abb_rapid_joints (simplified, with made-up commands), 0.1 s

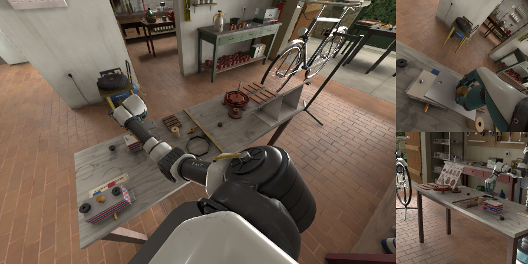R joints 41 1 67 -13 -76 24, 639 -273 173, -3 2 -100, 91 -42 -3, 12, tips 16 32 124, 24 59 126, 6 58 125, -10 43 56, -22 42 51. Torso joints 429. Base. Head -50 49. Camera 43 -59 729, 42 -51 -75, -77 -64 0
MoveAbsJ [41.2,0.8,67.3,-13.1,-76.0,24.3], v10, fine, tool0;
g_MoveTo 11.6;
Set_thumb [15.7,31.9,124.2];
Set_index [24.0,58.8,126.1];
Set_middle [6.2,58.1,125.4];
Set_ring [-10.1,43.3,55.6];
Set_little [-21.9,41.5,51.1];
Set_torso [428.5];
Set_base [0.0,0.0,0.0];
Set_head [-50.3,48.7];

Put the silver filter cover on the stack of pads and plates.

MoveAbsJ [41.7,1.2,67.0,-12.7,-76.1,24.2], v80, fine, tool0;
g_MoveTo 0.4;
Set_thumb [18.3,51.9,117.2];
Set_index [21.0,44.4,120.8];
Set_middle [6.2,50.1,121.2];
Set_ring [-10.2,43.6,55.4];
Set_little [-21.5,41.5,51.1];
Set_head [-50.2,48.7];
